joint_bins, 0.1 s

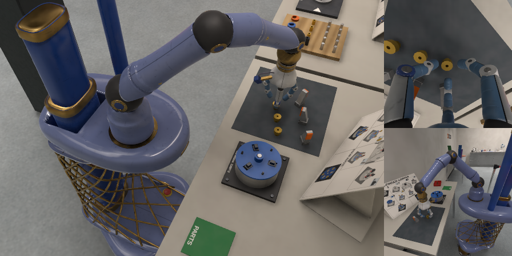R joints -13 42 38 91 -30 57 -39, 452 322 899, 0 0 -100, -16 99 0, 42, tips 0 -29 147, 25 14 146, -25 15 147. Torso joints 510. Base. Camera 550 -569 1817, -27 56 -78, 91 42 -2

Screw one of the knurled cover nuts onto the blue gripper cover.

128 129 127 129 127 126 128 69 128 131 128 126 127 128 130 126 127 128 128 128 128
